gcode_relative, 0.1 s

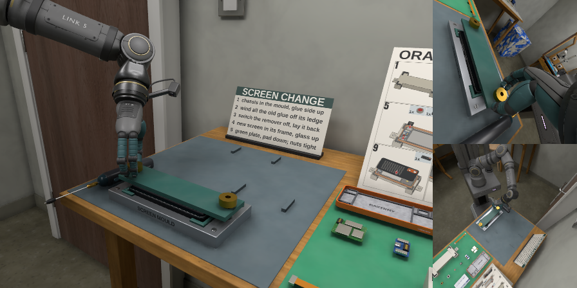R 404 43 53, 0 0 -100, -56 -83 0, 39, tips 13 13 104, 20 65 105, 5 65 105. Base. Camera 240 -468 286, 52 78 -34, 83 -55 2

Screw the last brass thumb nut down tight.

G91 G1 X0.5 Y-0.1 Z-0.3 A0.0 B0.0 C3.8 S38.2
